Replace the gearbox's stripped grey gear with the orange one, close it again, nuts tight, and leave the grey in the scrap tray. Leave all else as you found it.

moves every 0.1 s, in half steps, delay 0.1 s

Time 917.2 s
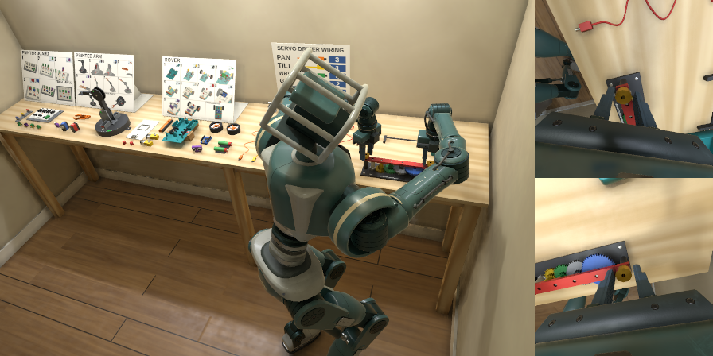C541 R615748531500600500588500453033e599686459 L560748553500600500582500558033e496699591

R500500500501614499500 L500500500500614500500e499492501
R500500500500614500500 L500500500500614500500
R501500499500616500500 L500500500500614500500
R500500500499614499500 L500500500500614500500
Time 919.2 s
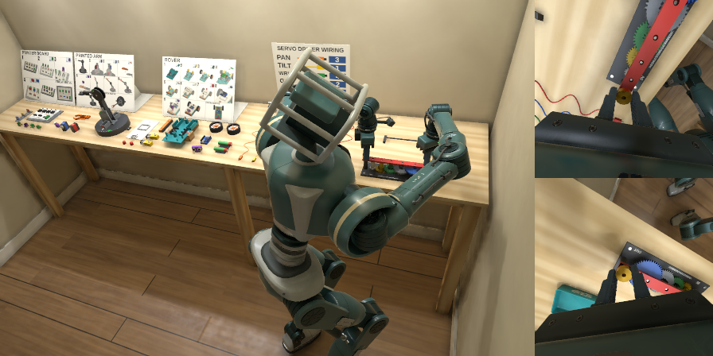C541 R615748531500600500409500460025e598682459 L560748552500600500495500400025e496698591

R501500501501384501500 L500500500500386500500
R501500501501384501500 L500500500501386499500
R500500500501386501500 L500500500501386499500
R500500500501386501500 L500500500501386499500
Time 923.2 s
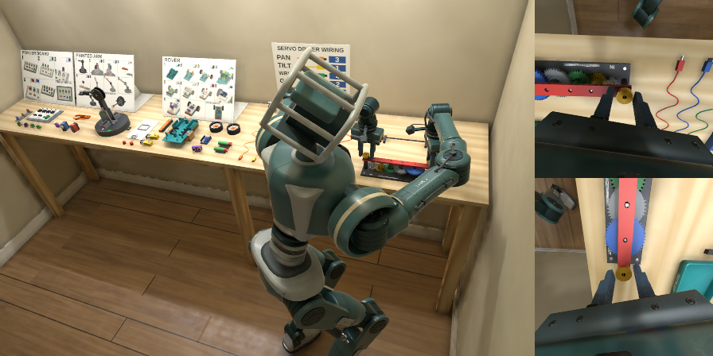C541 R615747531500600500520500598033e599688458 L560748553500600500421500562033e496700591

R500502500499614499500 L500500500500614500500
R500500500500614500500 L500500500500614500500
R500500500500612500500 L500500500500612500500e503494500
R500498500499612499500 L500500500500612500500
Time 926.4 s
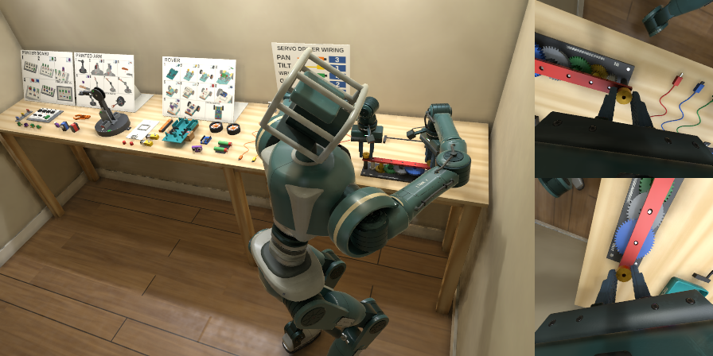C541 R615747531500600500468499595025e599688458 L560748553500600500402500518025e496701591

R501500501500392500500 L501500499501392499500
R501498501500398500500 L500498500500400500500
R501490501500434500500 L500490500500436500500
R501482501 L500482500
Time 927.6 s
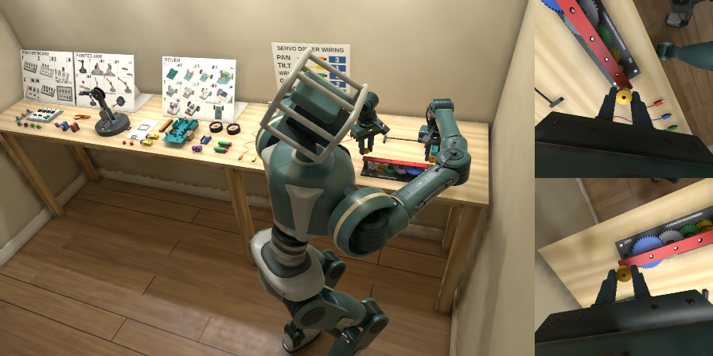C541 R616743531500600500413500549025e599687458 L560743554500600500406500467025e496700591

R548494482500520500500 L489494561499600501500e459482508
R553502479500522500500 L488500565499602501500
R549518480500524500500 L489506561500602500500
R536536485501524499500 L491516550500604500500
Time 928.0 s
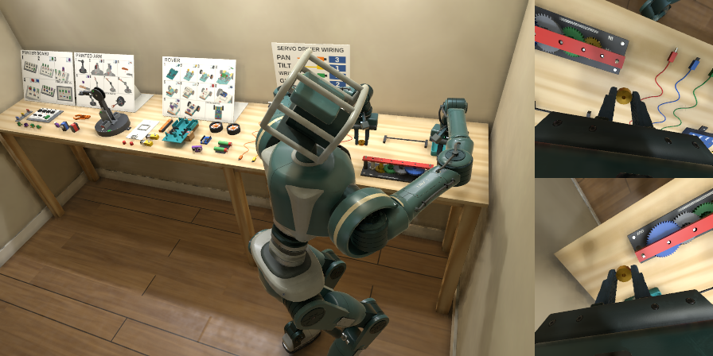C541 R626742527500600500421500561025e600687457 L557742567500600499407500537025e488697592

R520552491501522499500 L494534533500604500500
R508558497500518500500 L496550516500604500500
R501556501500516500500 L499560504500602500500
R499550501500514500500 L500562503500600500500
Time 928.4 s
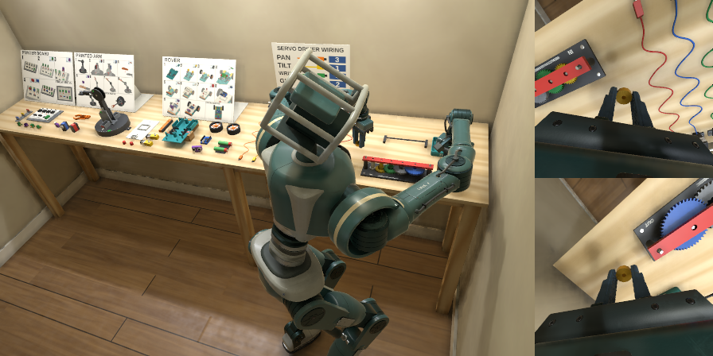C541 R630753525500600500431500572025e600692456 L556750573500600500456500590025e484699592

R500538500500510500500 L500554500500588500500e501508499
R500528500500508500500 L500544497500570500500
R500524500 L501532499501540499500
R500524500 L499526499
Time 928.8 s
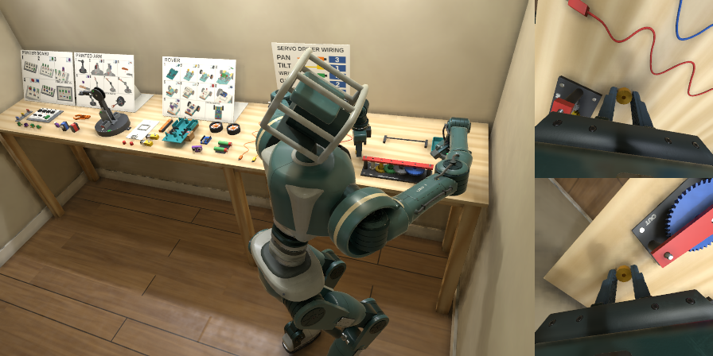C541 R630761525500600500436500577025e599697458 L556762573500600500514500599025e484702592

R500518500 L499518501500502500500
R499512501 L500512500
L500506500
hold
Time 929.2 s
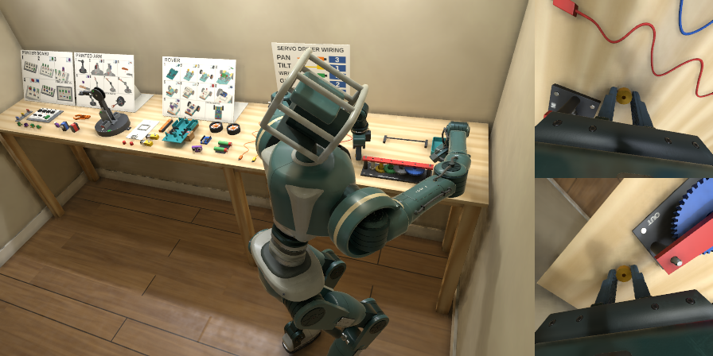C541 R630764525500600500436500577025e599698458 L556764573500600500515500599025e484703592

L500502500
hold
R500502500500500500511 L500502500500500500511
hold
hold
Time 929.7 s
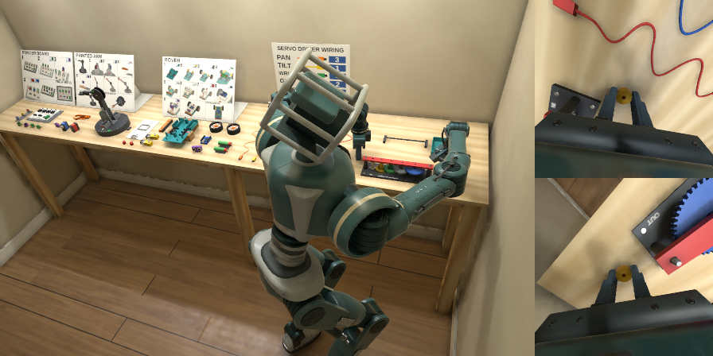C541 R630764525500600500436500577025e599698458 L556764573500600500515500599029e484703592

R500500500
L500498500
hold
hold
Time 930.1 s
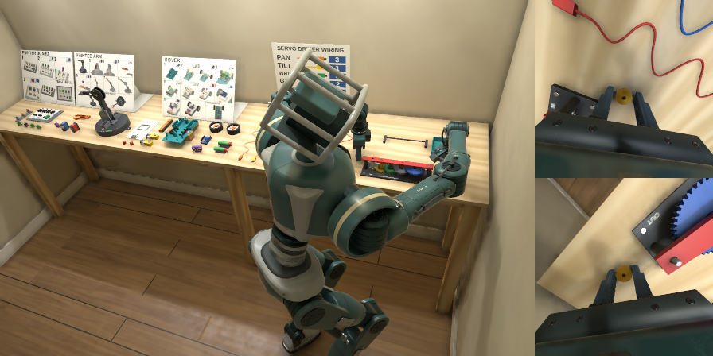C541 R630764525500600500436500577033e599698458 L556764573500600500515500599036e484703592

hold
R500498500 L500498500
R500486500 L500486500
R501472499 L500470500
R503470497500504500500 L500452500500502500500
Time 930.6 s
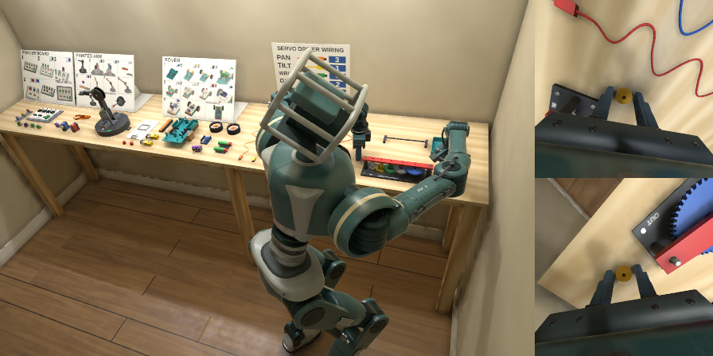C541 R630763525500600500436500577036e599698458 L556763573500600500515500599036e484702592

R506474497500508500500 L501438499
R508472497500512500500 L514424488500506500500
R510466496500514500500 L529422472500508500500
R513460495500516500500 L551444449500512500500
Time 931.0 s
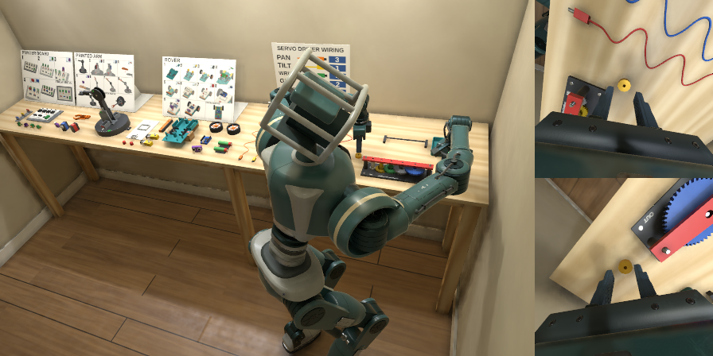C541 R631757525500600500440500580036e600694457 L557751572500600500517500599036e485699592

R514456494500518500500 L568474432500514500500e593496486
R514456494500520500500 L576494423500514500500e600500479
R514460494500518500500 L577498422500514500500
R510466496500514500500 L576502423500514500500
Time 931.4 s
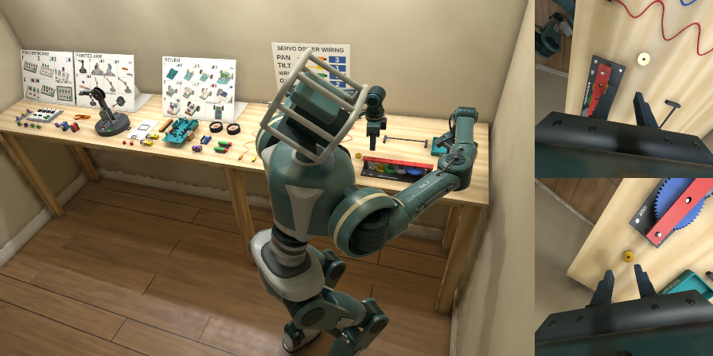C541 R634747523500600500453500588036e600689456 L572743557500600500527500596036e507698588

R507472498500512500500 L573500429500514500500
R507478498500510500500 L558500442500510500500
R504486498 L540500458500508500500
R501492499500502500500 L519502480
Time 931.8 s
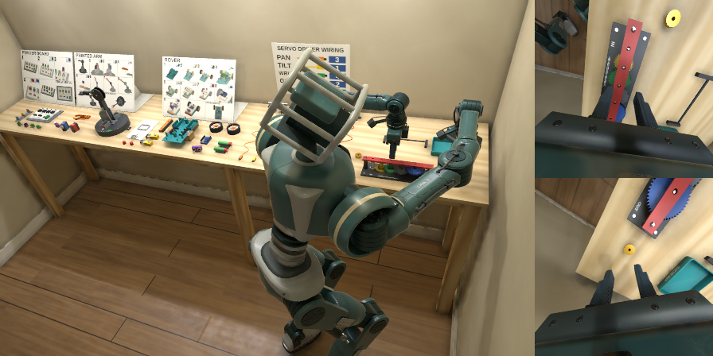C541 R636741523500600500460500592036e600687457 L585743544499600500535500594036e523699581

hold
L500500500
hold
hold
L499510501
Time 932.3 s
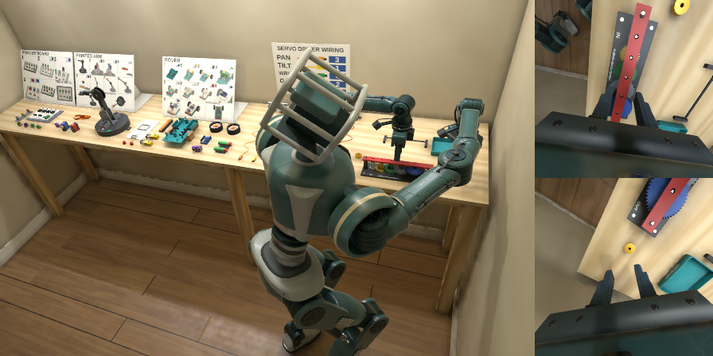C541 R636741523500600501460499592036e600686457 L587743542499600500536500593036e524699580

L497520500
L497532500
L499536499
L500532500
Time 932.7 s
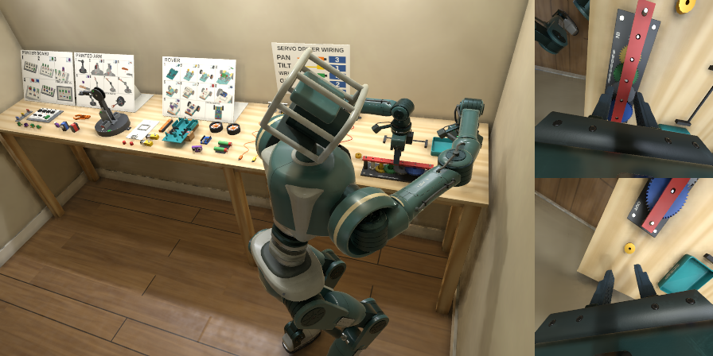C541 R636741523500600501460499592036e600686457 L587748542499600500536500593036e523701581

L500522500
L500512500
hold
hold
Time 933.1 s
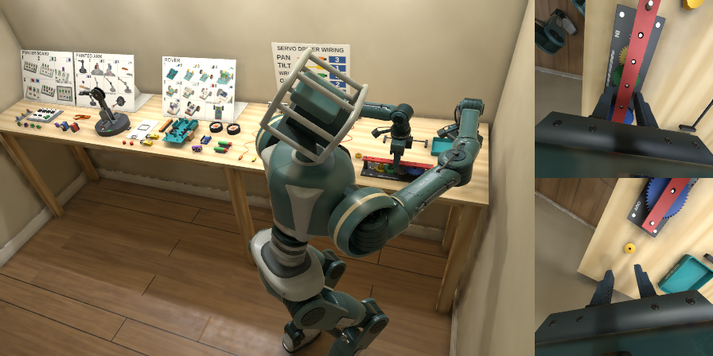C541 R636741523500600501460500592036e600686457 L587752542499600500536500593036e523703580

hold
L500500500499500499474
hold
hold
hold
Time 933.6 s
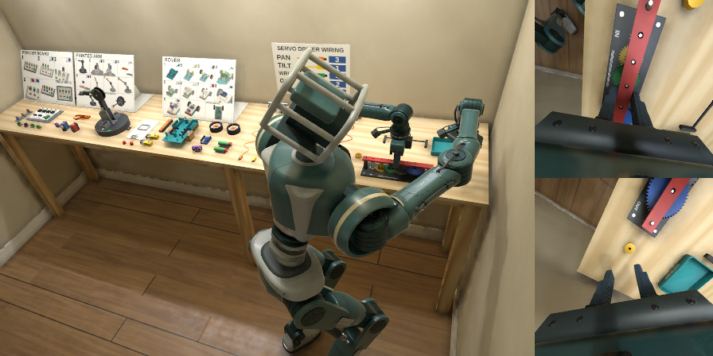C541 R636741523500600500460500592036e600686457 L587752542500600500536500593022e522703581

hold
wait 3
L500490500
L500480500
L500470500
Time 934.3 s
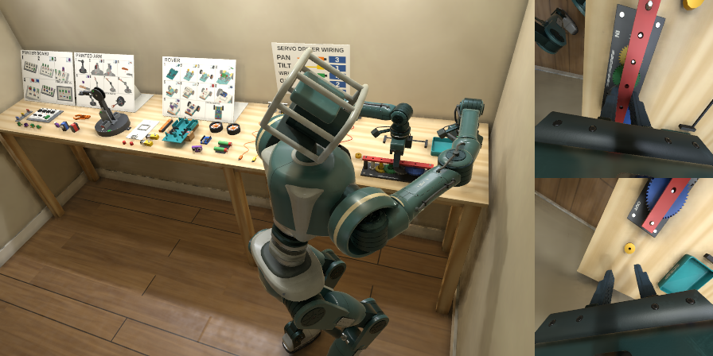C541 R636741523500600500460500592036e600686457 L587751542500600499536500593020e522703581

L500464503e504476501
L506460517
L511464538
L517476566
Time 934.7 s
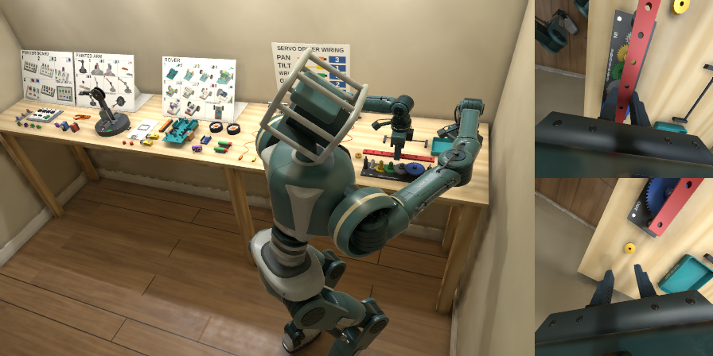C541 R636741523500600501460499592036e600686457 L587744544500600499536500593020e523699581

L524490589
L528498601
R497500503 L528500601
R478502509 L528500601
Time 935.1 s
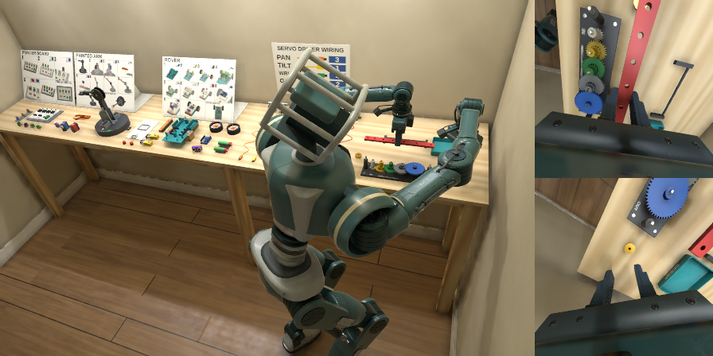C541 R636741523500600501460500592036e600686457 L592742563500600499536501593020e520697583

R452504518 L528500604
R426506529e501490501 L528506601
R406506538 L527518594
R396508542 L519548565
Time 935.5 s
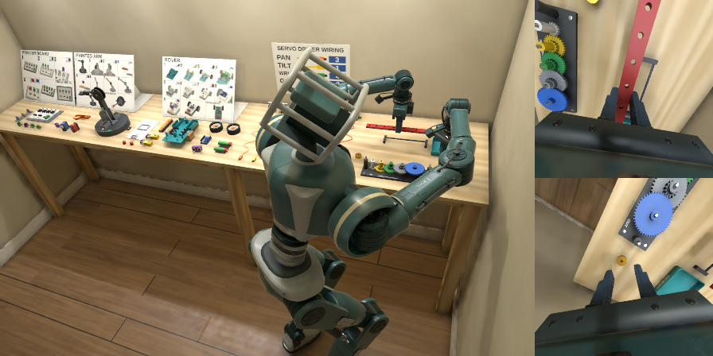C541 R624741527500600501460500592036e600686456 L597742584500600499536501593020e522696582

R401508538 L509578534
R419506530499500501500 L505580513503500500500
R443504523 L502562504
R471502511 L501540499
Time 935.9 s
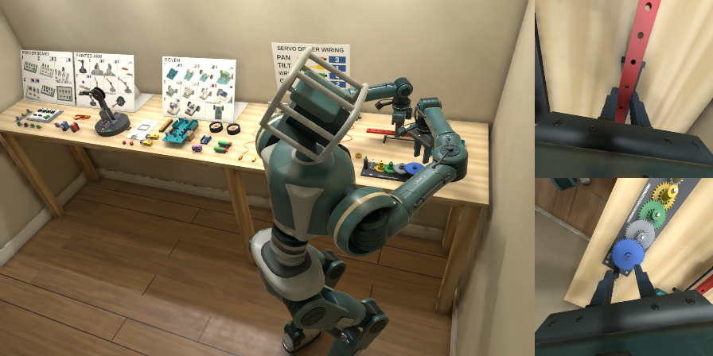C541 R606743535500600500460500592036e598685460 L599756591500600500536500593020e525700579

R492502503500500500500 L500530497
R500500500 L501518499
L500514500
hold
